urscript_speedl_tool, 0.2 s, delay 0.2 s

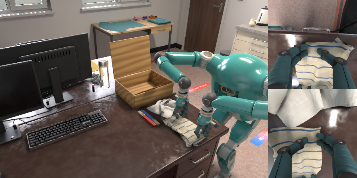R 296 793 1018, 0 100 0, 82 0 57, 23, tips 0 -21 145, 12 19 146, -12 19 147. L 381 793 846, 0 100 0, -83 0 -56, 23, tips 0 21 146, 12 -20 146, -12 -19 146. Base. Camera 810, 0 51 86, 100 -1 0

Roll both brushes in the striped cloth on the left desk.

speedl(in_tool([0.000, 0.000, 0.000, 0.00, 0.00, 0.00]), a=5) # right
rq_move(232) # right
set_thumb([0.000, 0.008, 0.001]) # right
set_index([0.000, 0.000, 0.000]) # right
set_middle([0.000, 0.000, 0.000]) # right
speedl(in_tool([0.000, 0.000, 0.000, 0.00, 0.00, 0.00]), a=5) # left
rq_move(232) # left
set_thumb([0.000, -0.010, 0.000]) # left
set_index([0.000, 0.008, -0.003]) # left
set_middle([0.000, 0.005, -0.005]) # left
set_base([0.000, 0.000, 0.00])
